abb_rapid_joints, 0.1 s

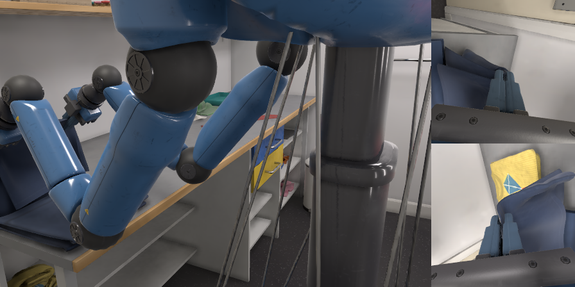R joints -13 31 109 -10 -89 -82, 695 -117 1018, 79 0 -61, -61 0 -79, 8. L joints -12 31 110 -10 -89 -83, 694 125 1018, 79 0 -62, 62 0 79, 4. Torso joints 564. Base. Camera -196 615 1273, 46 -84 -29, -88 -47 -2
T_ROB_R: MoveAbsJ [-12.5,30.8,109.4,-9.6,-88.7,-82.2], vmax, fine, tool0;
T_ROB_R: g_MoveTo 8.0;
T_ROB_L: MoveAbsJ [-11.8,30.7,109.8,-9.5,-89.2,-82.6], vmax, fine, tool0;
T_ROB_L: g_MoveTo 4.2;
Set_torso [563.6];
Set_base [0.0,0.0,0.0];

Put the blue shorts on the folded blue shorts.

T_ROB_R: MoveAbsJ [-13.1,27.1,113.5,-10.1,-88.8,-81.9], vmax, fine, tool0;
T_ROB_R: g_MoveTo 4.5;
T_ROB_L: MoveAbsJ [-12.3,26.6,114.1,-9.8,-88.8,-82.1], vmax, fine, tool0;
T_ROB_L: g_MoveTo 0.1;
Set_base [0.0,-0.1,0.0];
